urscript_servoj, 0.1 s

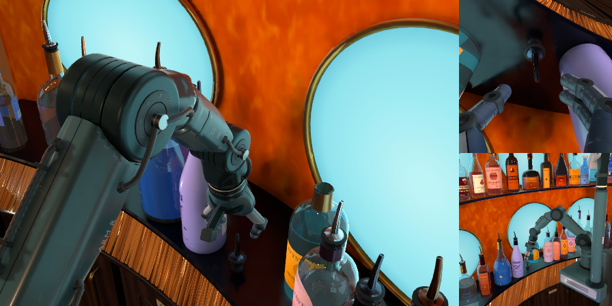R joints 37 -59 40 97 6 26 -103, 561 83 108, 25 15 -96, -50 86 0, 49, tips 0 -32 122, 10 31 123, -10 31 123. Torso joints 924. Camera 173 -410 706, 49 65 -57, 80 -60 0
servoj([0.6450, -1.0269, 0.6981, 1.6970, 0.0967, 0.4527, -1.7959])
rq_move(136)
set_thumb([0.000, -0.032, 0.122])
set_index([0.010, 0.031, 0.123])
set_middle([-0.010, 0.031, 0.123])
set_torso([0.924])

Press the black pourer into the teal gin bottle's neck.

servoj([0.6431, -1.0230, 0.7561, 1.6877, 0.1088, 0.4050, -1.8106])
rq_move(155)
set_thumb([0.000, -0.027, 0.122])
set_index([0.010, 0.027, 0.123])
set_middle([-0.010, 0.027, 0.123])
